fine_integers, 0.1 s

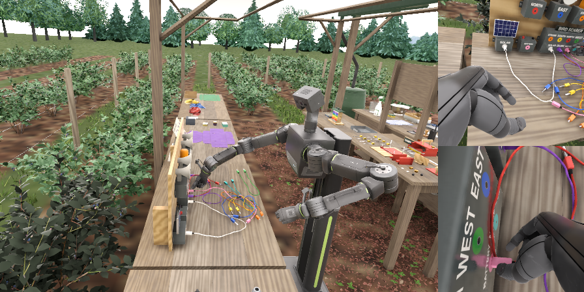R 677 -136 863, 65 38 -66, -20 -75 -63, 11, tips 12 22 105, 13 56 106, 5 36 61, -8 34 53, -19 34 48. L 270 377 1021, -5 -75 -66, -98 -9 18, 12, tips 12 -22 104, 13 -56 105, 5 -37 62, -8 -34 55, -18 -32 50. Base. Camera 653 1443 1739, -7 -93 -35, -100 6 5
67728,-13645,86256,-23667,5596,-7956,1142,1176,2234,10476,1260,5641,10570,543,3630,6105,-823,3420,5297,-1857,3360,4813,26966,37715,102058,18169,-15296,6350,1190,1213,-2215,10437,1277,-5649,10528,496,-3679,6187,-801,-3397,5529,-1760,-3229,5022,0,0,0

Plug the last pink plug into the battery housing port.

64525,-15145,87664,-23329,3949,-7564,1118,1188,2219,10454,1264,5653,10557,543,3597,6207,-823,3418,5477,-1783,3357,4897,26942,37686,102076,18180,-15302,6340,1233,1190,-2204,10450,1266,-5612,10524,469,-3704,6142,-802,-3399,5530,-1741,-3231,5036,9,4,0
